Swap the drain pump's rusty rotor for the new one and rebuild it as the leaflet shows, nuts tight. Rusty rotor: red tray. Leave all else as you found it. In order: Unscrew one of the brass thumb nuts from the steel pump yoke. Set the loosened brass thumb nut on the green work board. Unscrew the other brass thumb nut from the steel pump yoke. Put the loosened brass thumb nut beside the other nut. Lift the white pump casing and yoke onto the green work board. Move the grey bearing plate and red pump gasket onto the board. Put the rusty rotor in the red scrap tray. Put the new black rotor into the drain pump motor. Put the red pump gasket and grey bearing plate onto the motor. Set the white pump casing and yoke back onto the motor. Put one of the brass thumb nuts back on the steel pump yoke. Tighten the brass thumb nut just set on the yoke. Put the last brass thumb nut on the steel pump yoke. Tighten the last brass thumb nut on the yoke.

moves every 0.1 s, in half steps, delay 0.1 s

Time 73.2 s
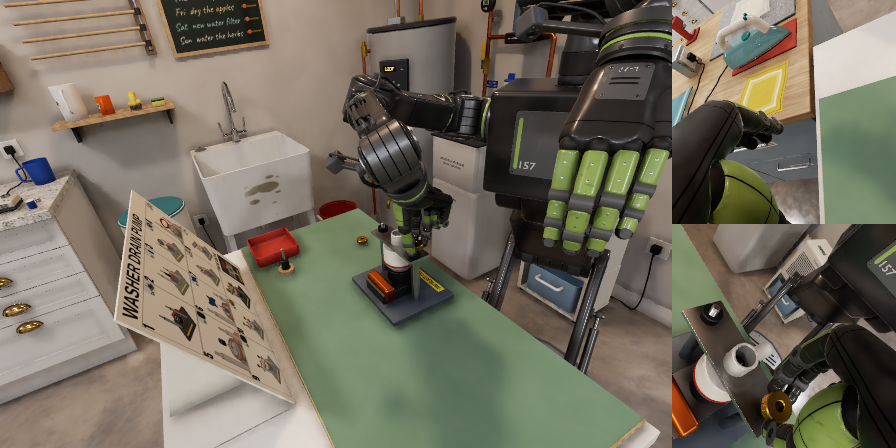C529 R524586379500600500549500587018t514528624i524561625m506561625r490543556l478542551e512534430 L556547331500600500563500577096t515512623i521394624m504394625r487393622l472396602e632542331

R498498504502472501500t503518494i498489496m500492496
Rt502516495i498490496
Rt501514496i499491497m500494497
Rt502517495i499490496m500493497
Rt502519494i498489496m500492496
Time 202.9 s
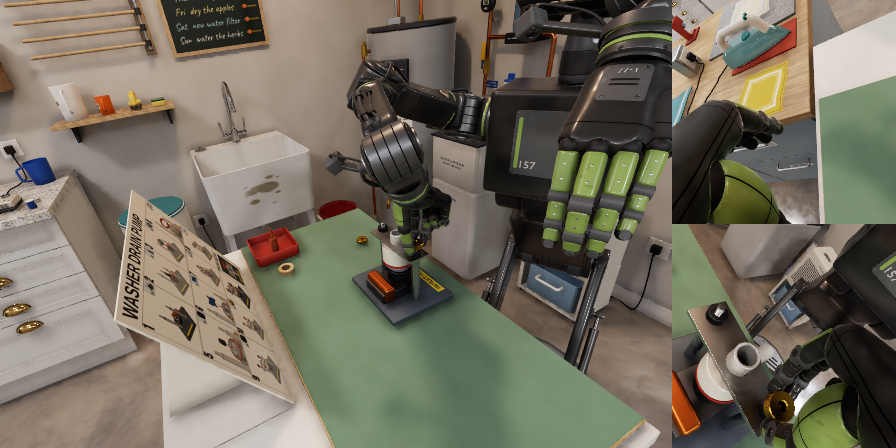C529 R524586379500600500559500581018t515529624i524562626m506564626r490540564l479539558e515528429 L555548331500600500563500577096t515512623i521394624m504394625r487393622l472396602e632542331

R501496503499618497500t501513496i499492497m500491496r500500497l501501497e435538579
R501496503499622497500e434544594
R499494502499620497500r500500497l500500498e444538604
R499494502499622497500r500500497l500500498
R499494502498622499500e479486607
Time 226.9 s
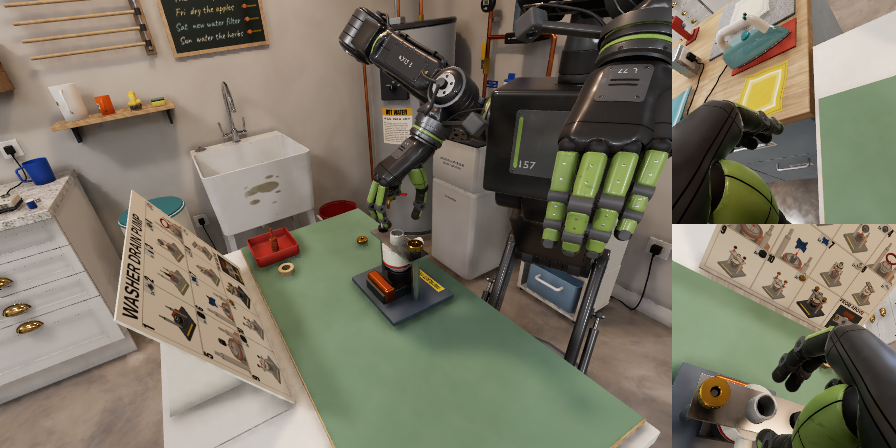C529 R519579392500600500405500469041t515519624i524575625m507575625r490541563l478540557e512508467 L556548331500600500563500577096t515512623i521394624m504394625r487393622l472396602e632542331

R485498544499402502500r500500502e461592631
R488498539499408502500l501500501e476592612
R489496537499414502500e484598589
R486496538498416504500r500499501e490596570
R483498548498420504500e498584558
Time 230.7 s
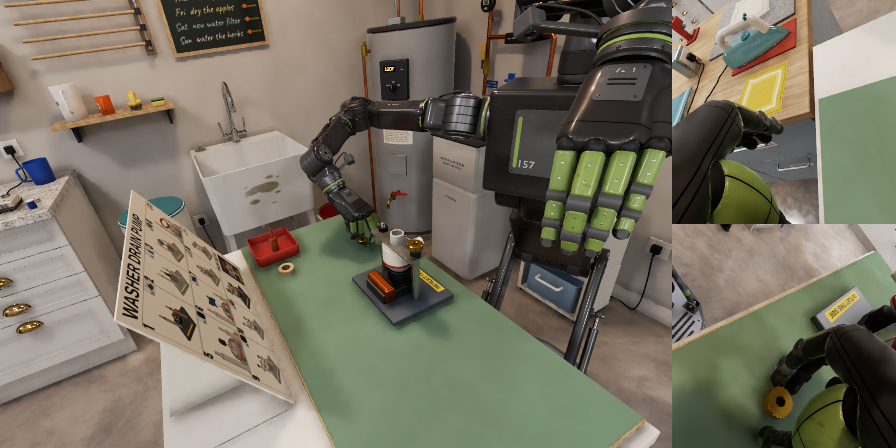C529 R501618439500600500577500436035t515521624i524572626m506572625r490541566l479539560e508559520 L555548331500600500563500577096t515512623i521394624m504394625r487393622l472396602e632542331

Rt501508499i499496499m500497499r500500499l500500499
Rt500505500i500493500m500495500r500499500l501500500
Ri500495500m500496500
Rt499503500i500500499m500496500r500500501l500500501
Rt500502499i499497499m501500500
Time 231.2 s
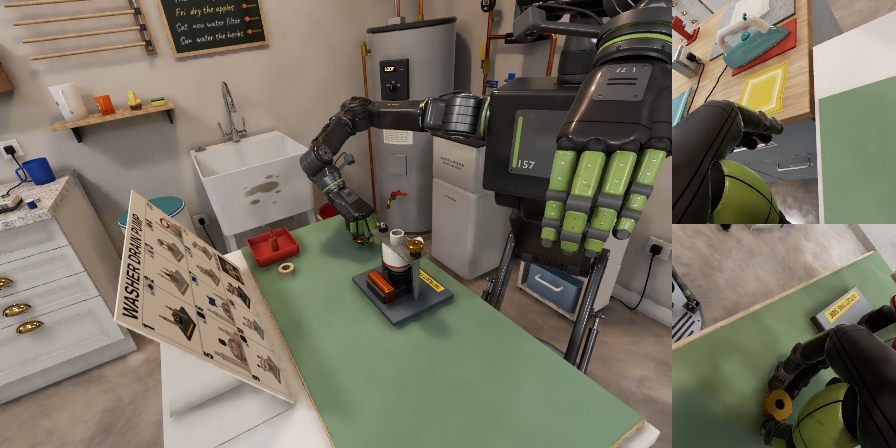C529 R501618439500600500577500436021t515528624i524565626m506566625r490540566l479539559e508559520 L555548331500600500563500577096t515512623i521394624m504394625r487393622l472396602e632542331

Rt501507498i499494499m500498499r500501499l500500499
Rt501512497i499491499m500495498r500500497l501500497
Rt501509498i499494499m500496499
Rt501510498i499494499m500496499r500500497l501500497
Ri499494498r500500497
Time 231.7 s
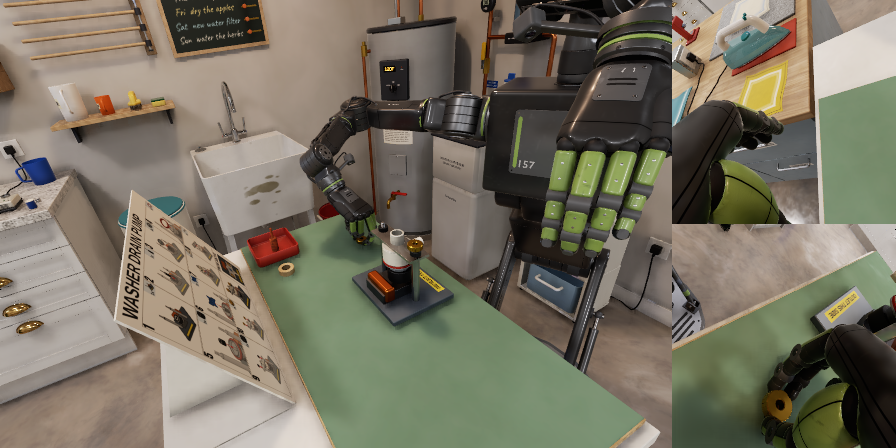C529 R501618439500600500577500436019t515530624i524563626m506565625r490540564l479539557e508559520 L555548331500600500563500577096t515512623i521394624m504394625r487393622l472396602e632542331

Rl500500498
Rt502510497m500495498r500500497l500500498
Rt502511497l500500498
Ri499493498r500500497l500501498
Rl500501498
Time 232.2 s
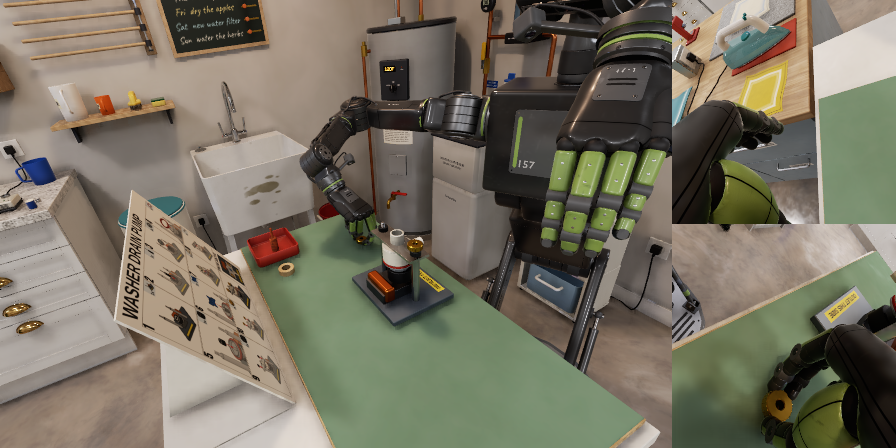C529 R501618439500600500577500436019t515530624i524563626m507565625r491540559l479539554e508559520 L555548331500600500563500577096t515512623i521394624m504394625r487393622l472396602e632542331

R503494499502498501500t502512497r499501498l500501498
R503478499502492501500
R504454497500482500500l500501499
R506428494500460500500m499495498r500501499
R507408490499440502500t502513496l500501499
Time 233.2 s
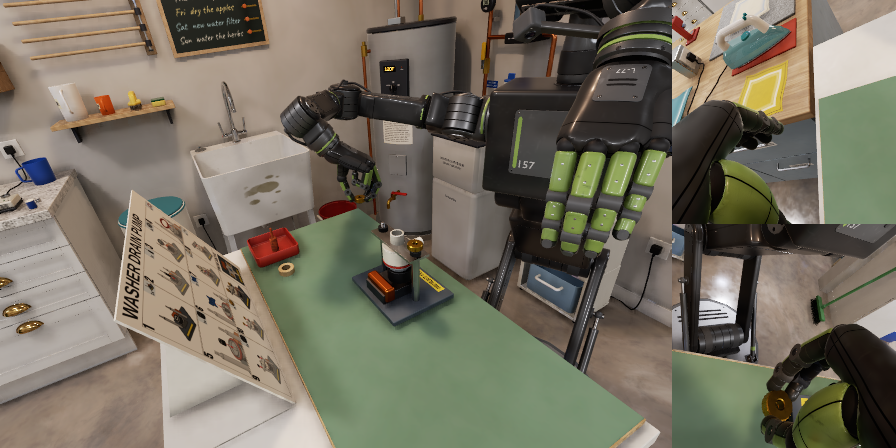C529 R502585434500600500599500512018t515530624i524563626m505564625r490543556l478542551e499545501 L555548331500600500563500577096t515512623i521394624m504394625r487393622l472396602e632542331

R526468418502404501500e493444358
R532490402502402501500e513430348
R534498398501404503500e537420350
R531500412499418502500e545436374
R525506432499434502500e540462404
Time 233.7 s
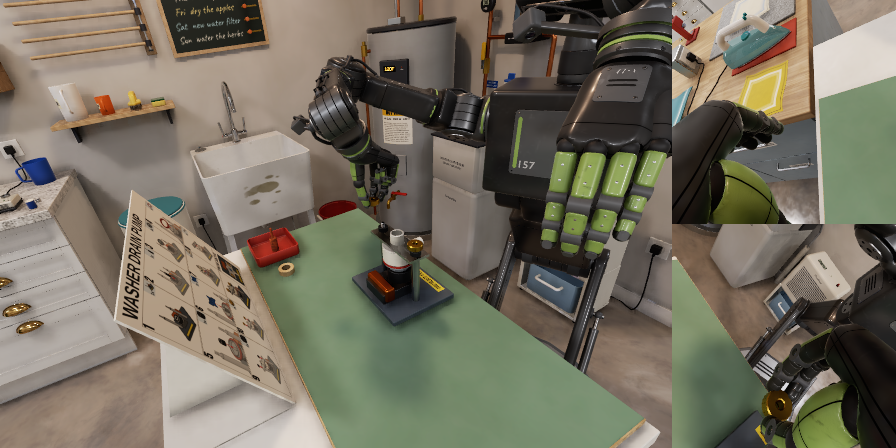C529 R509579411500600501555499584018t515530624i524563626m505564625r490543556l478542551e500527464 L555548331500600500563500577096t515512623i521394624m504394625r487393622l472396602e632542331

R515514456499458502500e524488438
R509520475498478499500e511504463
R503514490498492499500
hold
hold
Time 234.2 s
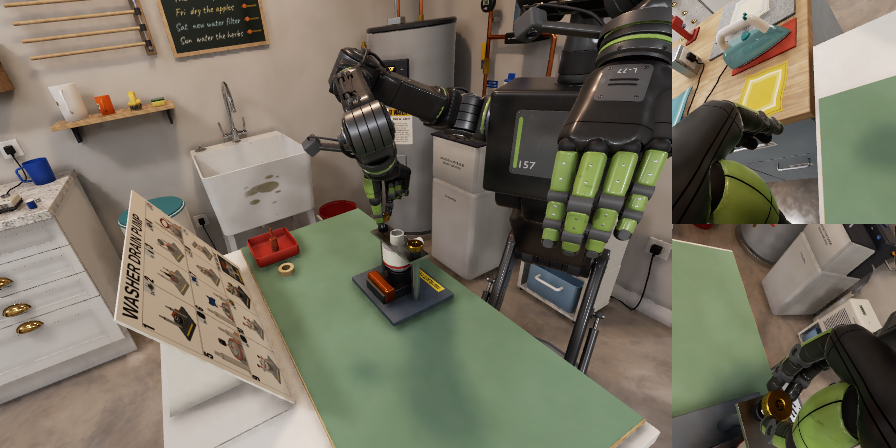C529 R512583402500600501530499595018t515530624i524563626m505564625r490543556l478542551e506523449 L555548331500600500563500577096t515512623i521394624m504394625r487393622l472396602e632542331

R504498502
hold
hold
R501498503
hold
hold
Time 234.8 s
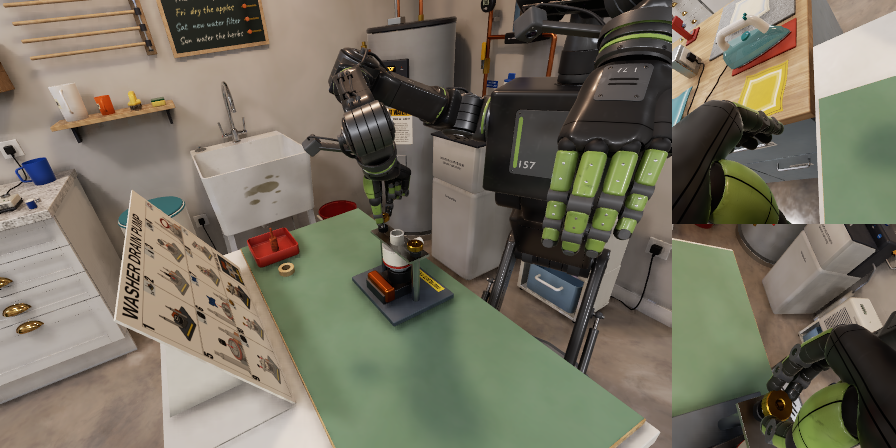C529 R512583402500600500530500595018t515530624i524563626m505564625r490543556l478542551e506523449 L555548331500600500563500577096t515512623i521394624m504394625r487393622l472396602e632542331

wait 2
R502500501
R502502501
R502504501
R501506503
R501506503
R503506504
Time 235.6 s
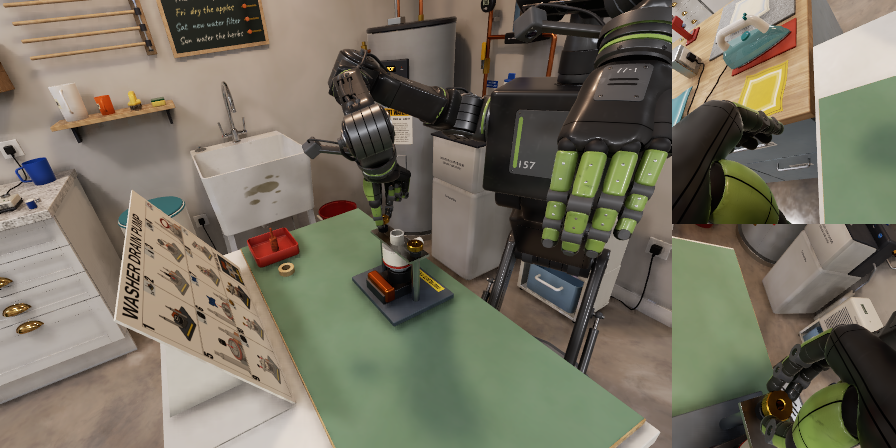C529 R512584402500600500530500595018t515530624i524563626m505564625r490543556l478542551e506524449 L555548331500600500563500577096t515512623i521394624m504394625r487393622l472396602e632542331

R502498501
R502496501
hold
hold
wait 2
R501500503500504500500
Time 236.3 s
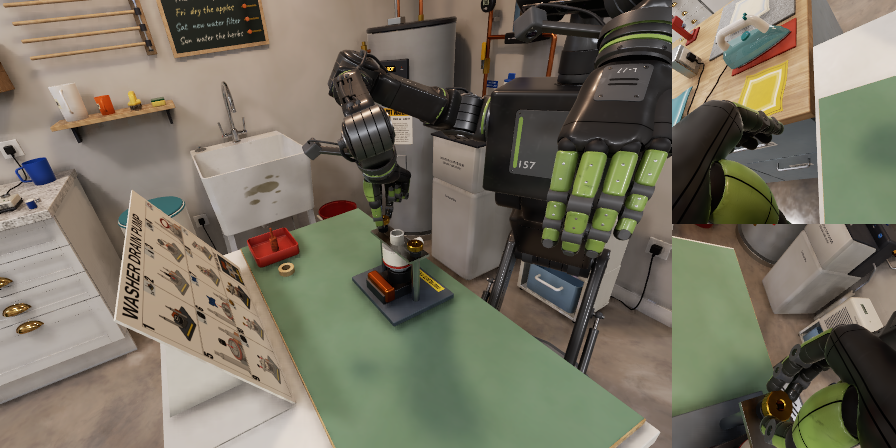C529 R512584402500600501530499595018t516530624i524562626m505564625r490543556l478542551e506524449 L555548331500600500563500577096t515512623i521394624m504394625r487393622l472396602e632542331

R501502503500512500500
R501502503500532500500
R501502503500558500500e491506516
R501502503498588499500
R501500503498610499500e471528557
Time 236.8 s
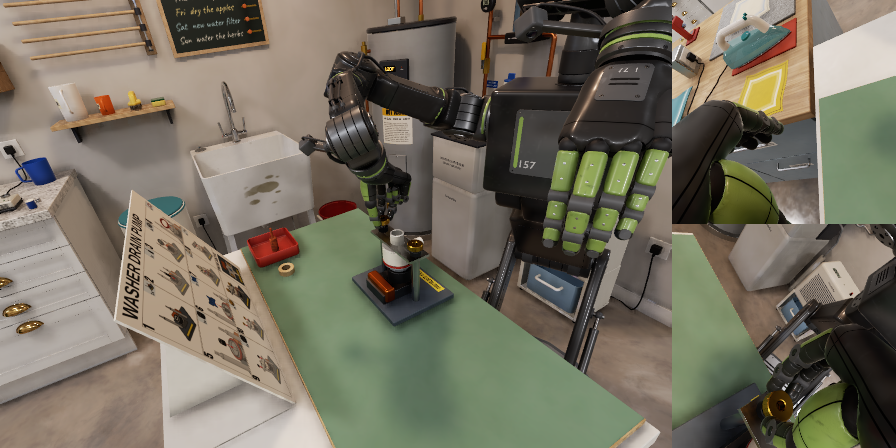C529 R512584402500600501558500581018t515530624i524562626m505564625r490543556l478542551e505525451 L556547331500600500563500577096t515512623i521394624m504394625r487393622l472396602e632542331

R501500503499620497500e465542579
R500500504499622497500e467546596
R500498504499622497500e475546607
R501498503499624497500
R501498503499622497500
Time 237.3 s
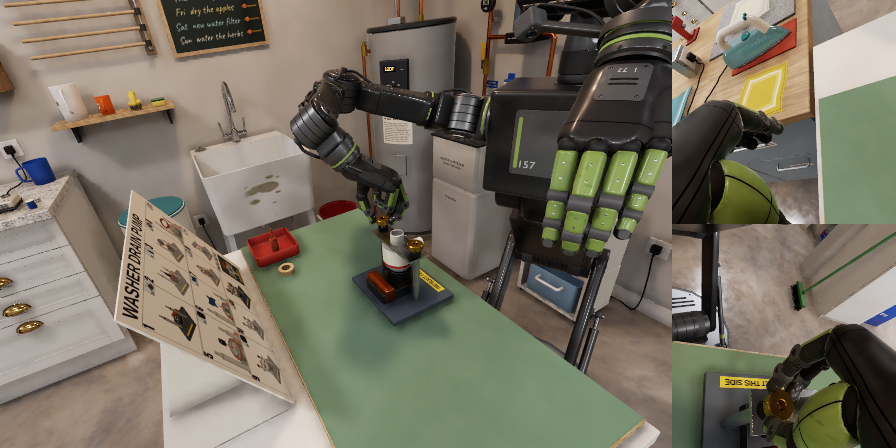C529 R512585403500600501599501486018t515531624i525562626m505565625r490543556l478542551e497534473 L555547331500600500563500577096t515512623i521394624m504394625r487393622l472396602e632542331

R501498503498622499500e514506605
R501498503498610499500
R502496501498600499500
R502498501499592497500t502511497i498491497m501492497e518494551
R502498501496584498500
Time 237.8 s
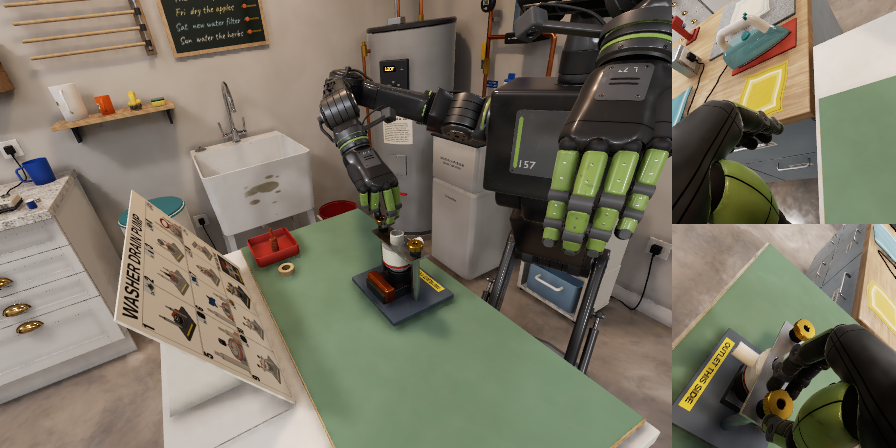C529 R512585403500600501540501408018t515531624i525563626m506566625r490543556l478542551e500536497 L556548331500600500563500577096t515512623i521394624m504394625r487393622l472396602e632542331

R504498502498580499500
R504498502501578498500e503492506
R504498502501582498500e493502487
R503498504500584500500e488504471
R503500504502588501500e486490449
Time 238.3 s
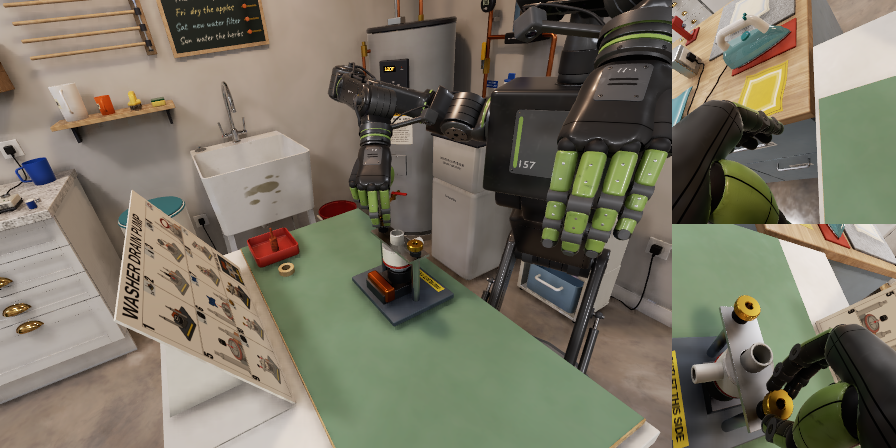C529 R512585402501600500467501406018t515531624i525563626m507566625r490543556l478542551e502534501 L555548331500600500563500577096t515512623i521394624m504394625r487393622l472396602e632542331

R504500502503594499500
R504500502501602498500
R504502502501610498500e514430389
R503502504503618499500
R503502504504622500500e529448375
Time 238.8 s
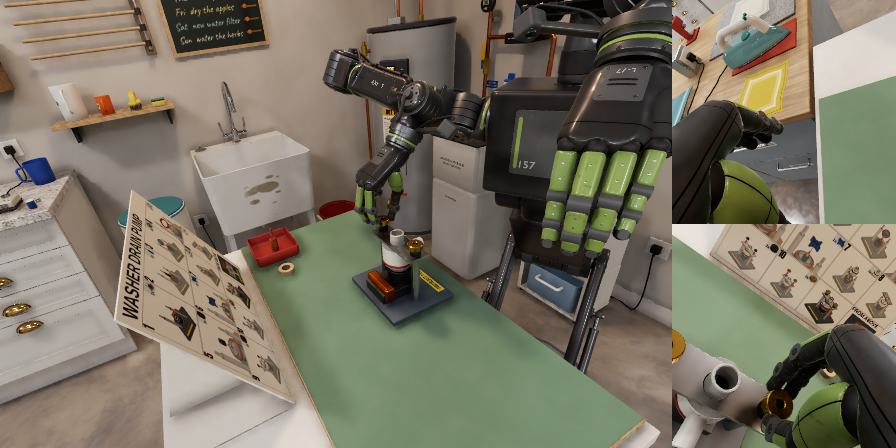C529 R512585402501600499405501470018t516531624i525563626m507565625r490543556l478542551e501524482 L555548331500600500563500577096t515512623i521394624m504394625r487393622l472396602e632542331

R501502503503622499500
R501502503504622497500e532474402
R503504504504622497500e538474416
R503504504503622499500e540476430
R503502504503612499500t501513496i498493498m499495498e536478445
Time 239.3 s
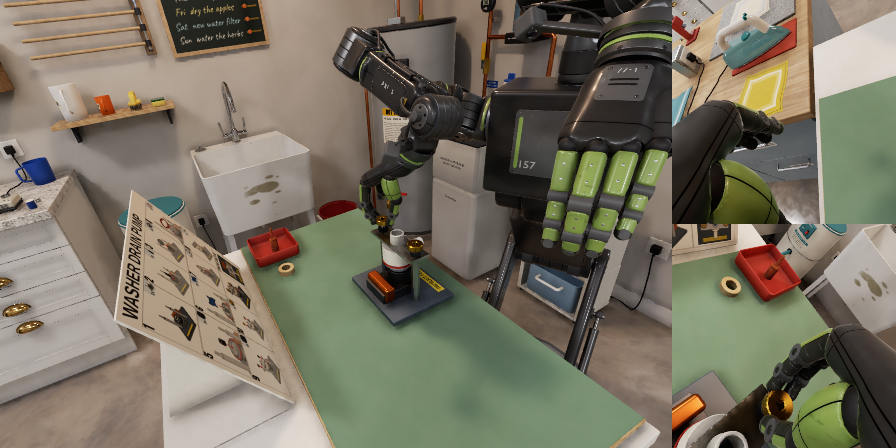C529 R512585402500600500431500573018t516530624i525562625m507564624r490543556l478542551e510514455 L555548331500600500563500577096t515512623i521394624m504394625r487393622l472396602e632542331

R503502504501572498500e525484466
R503502504500530500500
hold
hold
R501498503500500500500
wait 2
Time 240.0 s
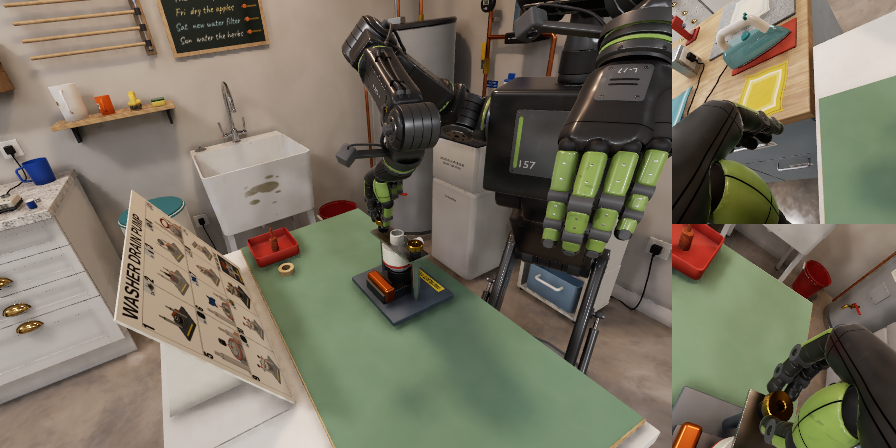C529 R512584402499600500469499595018t516530624i524562625m506564624r490543556l478542551e515510448 L556548331500600500563500577096t515512623i521394624m504394625r487393622l472396602e632542331

hold
R501498503
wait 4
R504500502500496500500t500507498i499497499m500498499
R505502503501488498500t501500500i500500501m500499500
R505502503501466498500t500498500i500502500m500502500
R503502504500442500500t499496500i500504500m500504500
R503502504497414501500i500503499m500504500
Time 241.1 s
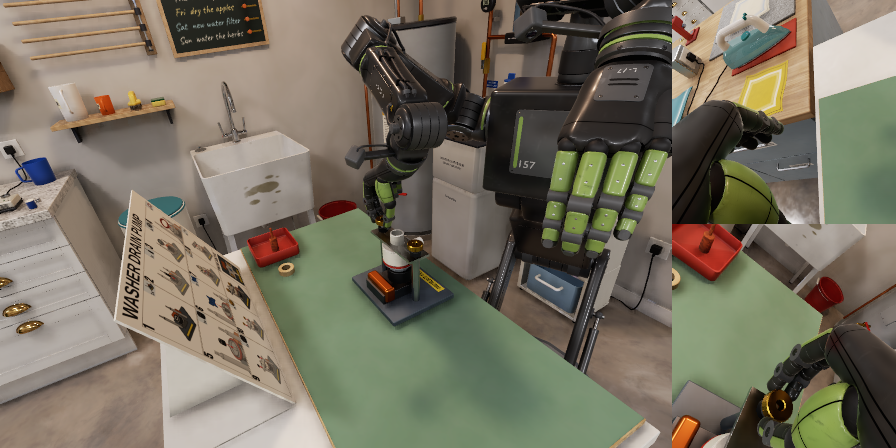C529 R512585402500600501453499588022t517527624i524564626m506565624r490543556l478542551e515510448 L555548331500600500563500577096t515512623i521394624m504394625r487393622l472396602e632542331

R503500504497390501500m500501500e489492555
R503496504499382502500i500503500m500500501r500500503l500499503
R504496502499380502500m500501501r500499504
R502496501499380502500r500498507l501498506e451548603
R501496503499380502500l500499504
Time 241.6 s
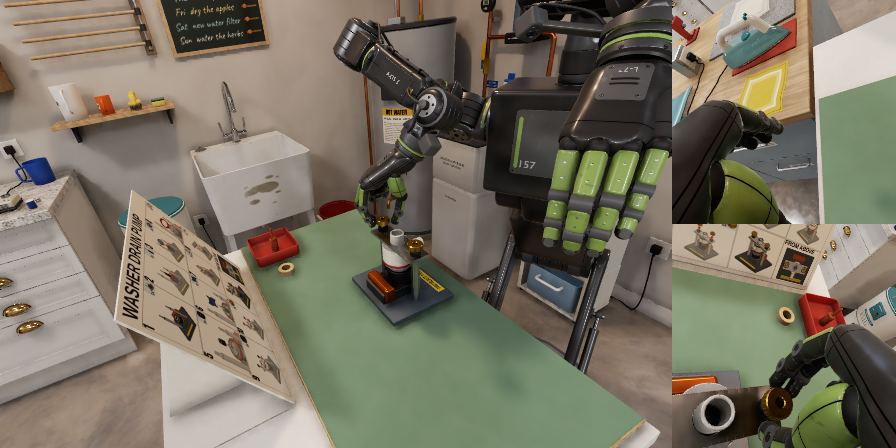C529 R512585402500600501400500505028t515525624i524569625m506568625r490542559l478541553e510510465 L556547331500600500563500577096t515512623i521394624m504394625r487393622l472396602e632542331

R501498503499384502500m500501500r500501503l500500503
R501496503496388503500r500500502l500500502e479574611
R502496501496398503500r500500502
R502496501497406501500r500499502
R500498500500410500500l501500501
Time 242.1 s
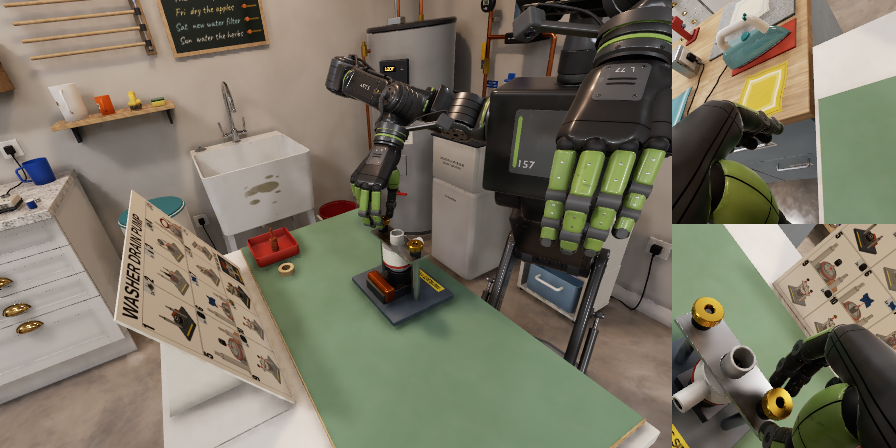C529 R512585402500600501444500417029t515525624i524569625m506569625r490541565l478540558e502529494 L555547331500600500563500577096t515512623i521394624m504394625r487393622l472396602e632542331

R498496499499414502500
R498496499497416501500e493542512
R500498500499414502500t500499500l500499501e487544495
R500498500499410502500e481546476
R500498500499408502500
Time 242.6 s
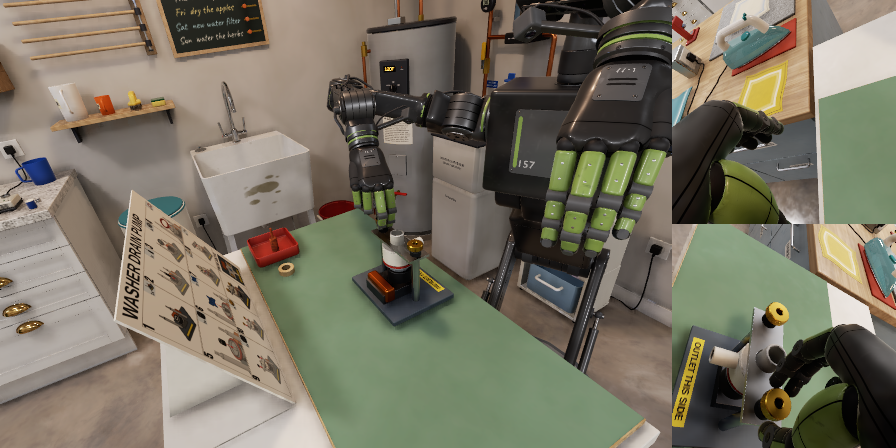C529 R512585402499600501521501402029t515525624i524569625m506569625r490540566l479539559e500542501 L555548331500600500563500577096t515512623i521394624m504394625r487393622l472396602e632542331

R502500501501402503500
R503498499501392503500
R503498499502384501500
R504500500499380502500
R504500500499378502500
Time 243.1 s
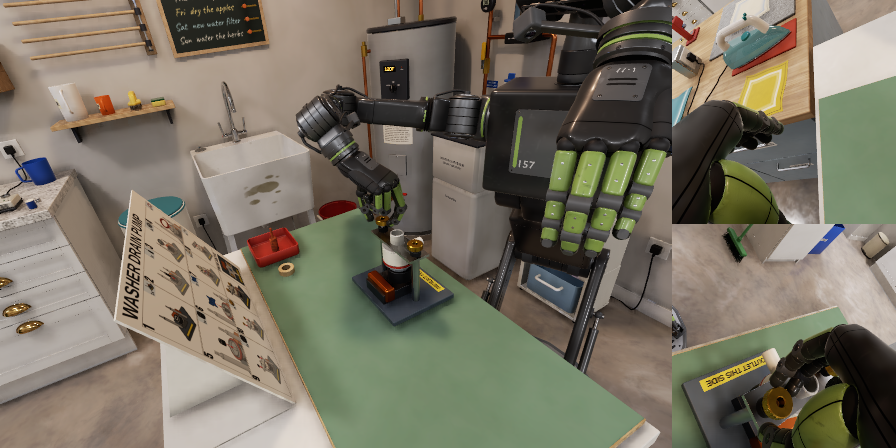C529 R512585402500600500593500463030t515524624i524569625m506569625r490540566l479539560e495546484 L555548331500600500563500577096t515512623i521394624m504394625r487393622l472396602e632542331

R504500500501380503500e505492389
R504500502503382504500
R504498502502386505500e520466416
R504500500500386504500e534422428
R503498499500384504500e547396441
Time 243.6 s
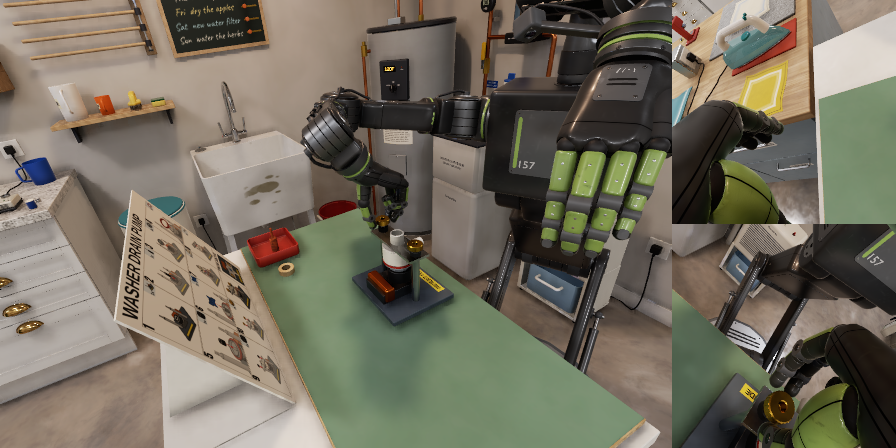C529 R512585402501600500575500566030t515524624i524569625m506569625r490540566l479539560e496543458 L555547331500600500563500577096t515512623i521394624m504394625r487393622l472396602e632542331

R502498501501404503500e542422456
R501496503501448503500
hold
hold
hold
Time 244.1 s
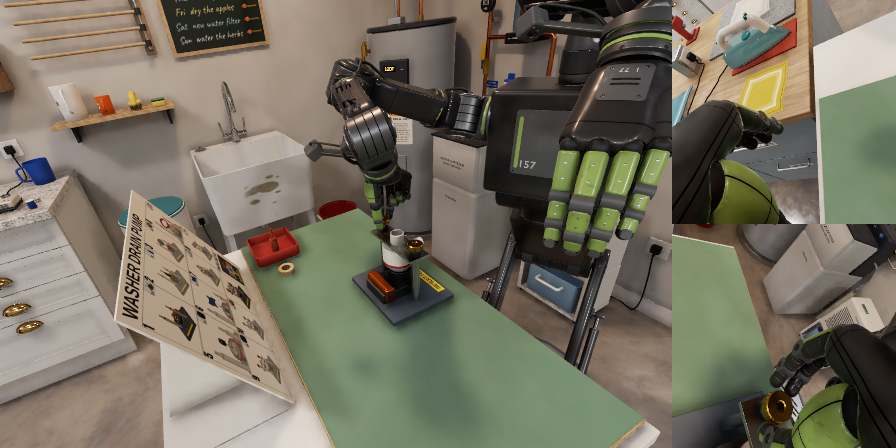C529 R512585402500600500530500595030t515524624i524569625m506569625r490540566l479539560e504528450 L556548331500600500563500577096t515512623i521394624m504394625r487393622l472396602e632542331

hold
R504498502500502500500t500504500i500495500m500496500
R504498502500504500500
R502498501500506500500t500504500i500495500m500495500
R502498501500506500500t499499500i500495500m500495500
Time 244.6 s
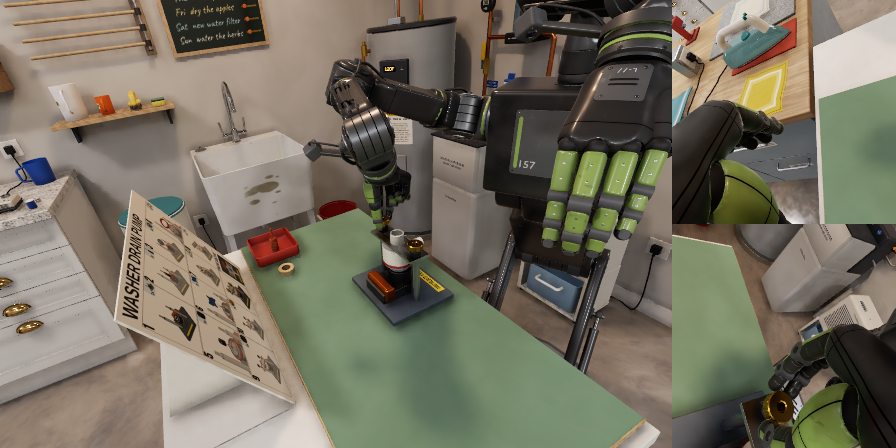C529 R512585402500600500532500595024t516526624i524565625m506566625r490540566l479539560e504528450 L555548331500600500563500577096t515512623i521394624m504394625r487393622l472396602e632542331

R504498502500508500500i500495500m500495500
R504498502500512500500m501500500
R502498501500528500500t500507499i499498499m500498499l500500499e500498504
R500498500500550500500t501513497i499496498m500496498r500500497l501500498
R501498498498582499500l501500497e490502531
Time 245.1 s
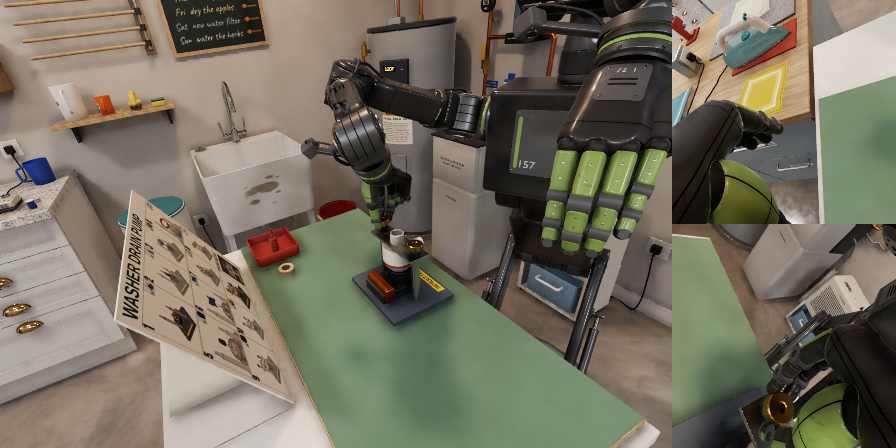C529 R512585402500600501548500588020t515527624i524561625m507563625r490540566l479539559e503528451 L555548331500600500563500577096t515512623i521394624m504394625r487393622l472396602e632542331

R502498501498608499500t501509498i499495498r500500497
R502496501499618497500t501507499m499494498r500500497l501500497
R502496501499620497500t501508498i499494498m499493497r500500497e471536591
R500496500499622497500t502510498m499492497r500500497l500501498e474548604
R500494500498622499500t502512497i498493498r500500497l500500498
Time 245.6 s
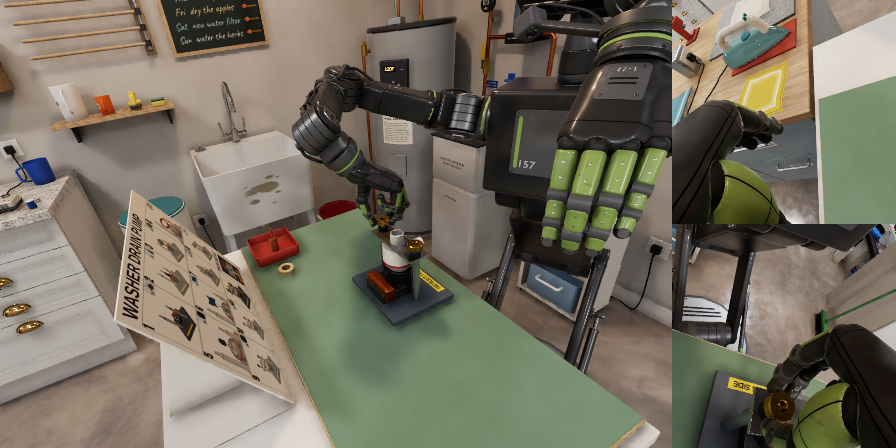C529 R512586403500600501600500507018t515529624i524561625m506564625r490540561l480539555e498532467 L555547331500600500563500577096t515512623i521394624m504394625r487393622l472396602e632542331

R500494500498622499500t501511497l500500498
R500494500498620499500m500491496r500501498l500501498
R500494500498608499500i499491497e518502585
R500494500498596499500t500510497r499501498l500501499
R500494500497590501500
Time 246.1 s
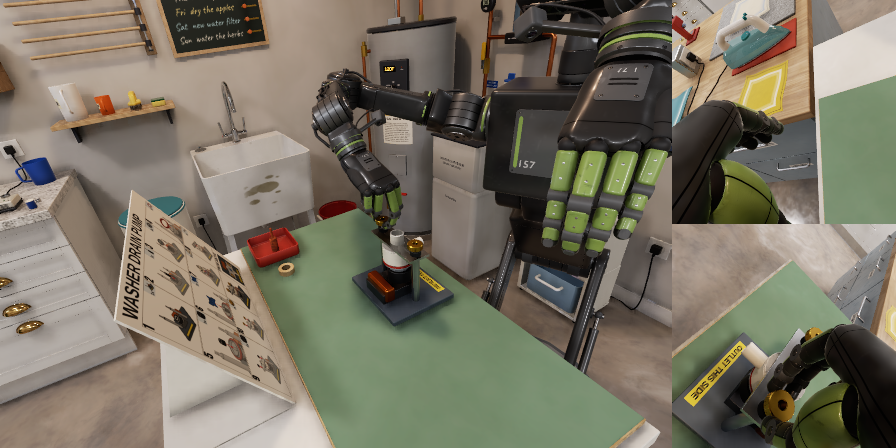C529 R512586402500600502555501416018t515530624i524562625m506564625r490541558l479540552e499537494 L556548331500600500563500577096t515512623i521394624m504394625r487393622l472396602e632542331

R500494500497584501500e517484536
R501494503499578502500r500502499l500501499
R501494503500578500500e504492505
R501494503500580500500e493508487
R500496504502582501500e487508470
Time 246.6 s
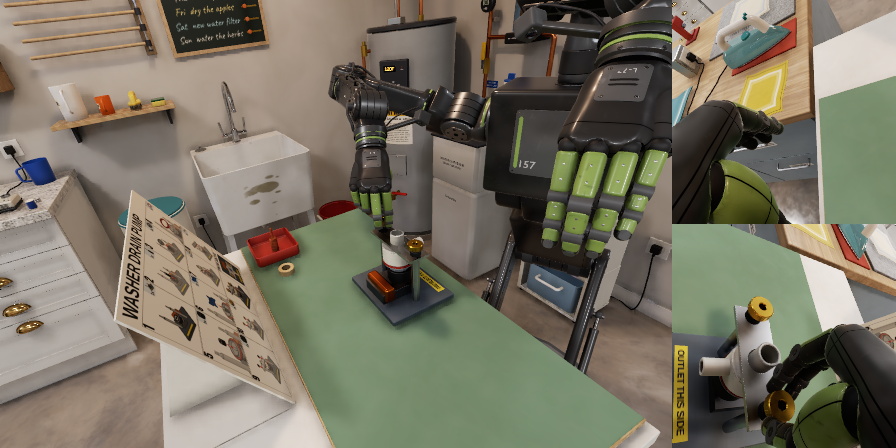C529 R512586402501600501481501402018t515530624i524561625m506564625r490543556l478541551e502534502 L555548331500600500563500577096t515512623i521394624m504394625r487393622l472396602e632542331

R500496504502586501500e487490448
R501496503502596501500
R501496503502604501500
R502498505504614502500e512432384
R502498505504618500500
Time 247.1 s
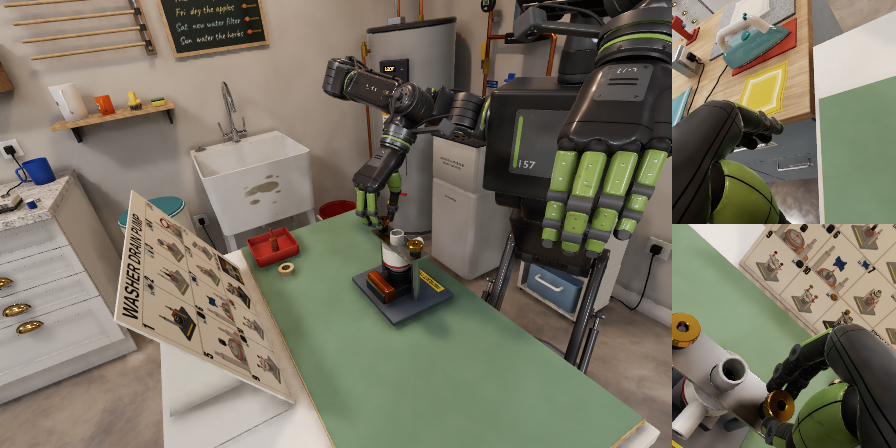C529 R512586402502600499412501452018t515529624i524562625m506564625r490543556l478541551e500529487 L555548331500600500563500577096t515512623i521394624m504394625r487393622l472396602e632542331

R502498505504622500500e527452378
R502498505504620500500
R503498506504620500500e539464403
R503500506504616500500e545460420
R504498505503596499500t499512497i498494498m500493498e537470443
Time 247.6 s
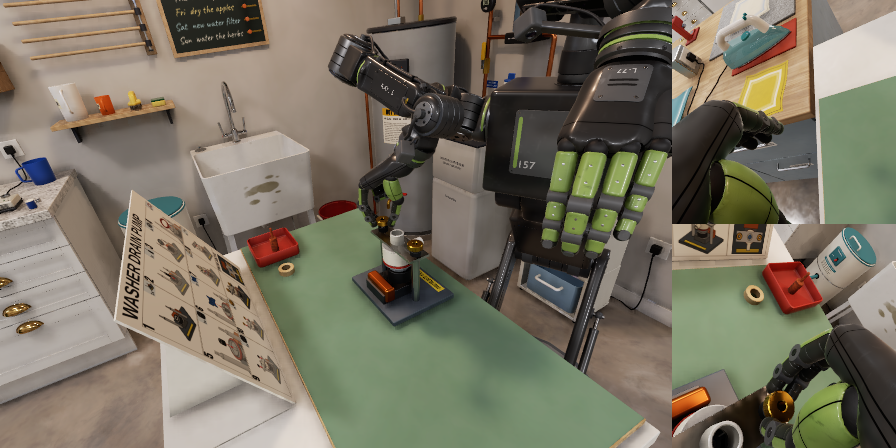C529 R512586402500600500418501557018t515529624i524561625m506563625r490543556l478541551e507517458 L555548331500600500563500577096t515512623i521394624m504394625r487393622l472396602e632542331

R504498505503576499500
R504498505503566499500e514498469
R504498505501552498500e526482473
R505498503500528500500
hold
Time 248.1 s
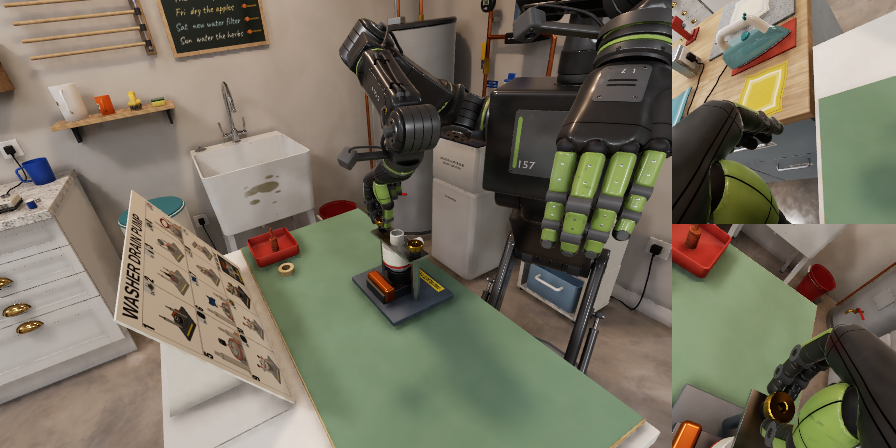C529 R511585402500600500468500595018t514528624i523560625m507563625r490543556l478541551e514511448 L555548331500600500563500577096t515512623i521394624m504394625r487393622l472396602e632542331

hold
hold
R502498501500500500500
hold
R504498502
hold
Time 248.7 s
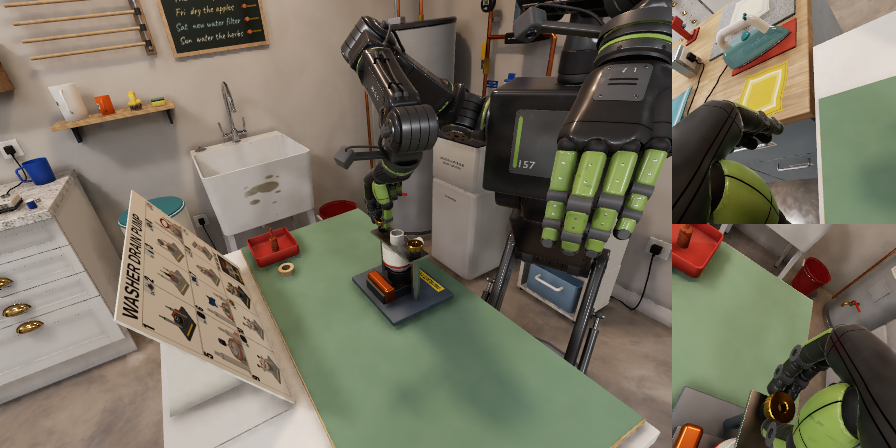C529 R511585402499600500470500595018t514528624i523560625m507563625r490543556l478541551e515511448 L555548331500600500563500577096t515512623i521394624m504394625r487393622l472396602e632542331

R502498501500500500500
hold
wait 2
R504498502500494500500t501509498i500496499m499495498
R505498503501486498500t500503499i500499499m500498499
R505498503501464498500t500499500i500501500m500501500
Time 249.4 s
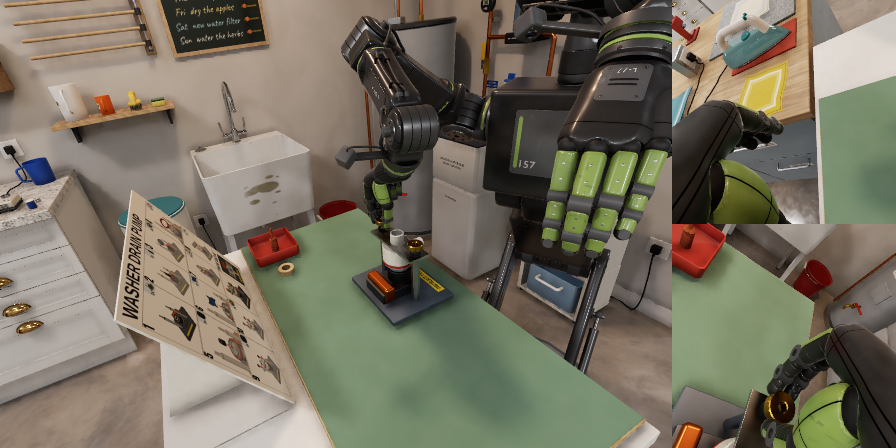C529 R511585402500600500467500594019t514528624i524561625m506563625r490543556l478541551e515511448 L555548331500600500563500577096t515512623i521394624m504394625r487393622l472396602e632542331

R505498503500440500500t499497500i499503500m500503500
R505498503499414502500t499496500i500504500m500505500
R504498502499392502500t499497500i500503500e490490552
R504496502499380502500t499499500
R504498502499378502500e463522589
